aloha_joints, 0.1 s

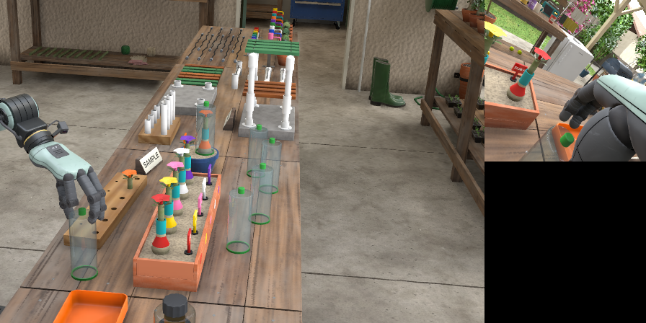R joints 30 10 100 6 -58 -7, 634 -271 152, 24 -10 -97, 89 -38 26, 69, tips 19 13 149, 31 100 150, 9 101 150, -13 48 80. Torso joints 743. Base. Camera 1270 -1466 817, -22 90 -37, 97 25 5
[0.521, 0.169, 1.744, 0.110, -1.009, -0.126, 0.60, 0.019, 0.013, 0.149, 0.031, 0.100, 0.150, 0.009, 0.101, 0.150, -0.013, 0.048, 0.080, 0.743, 0.000, 0.000, 0.000]

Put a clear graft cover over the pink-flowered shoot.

[0.521, 0.161, 1.709, 0.112, -0.963, -0.131, 0.51, 0.019, 0.020, 0.149, 0.031, 0.095, 0.150, 0.009, 0.096, 0.150, -0.013, 0.048, 0.080, 0.743, 0.000, 0.000, 0.000]
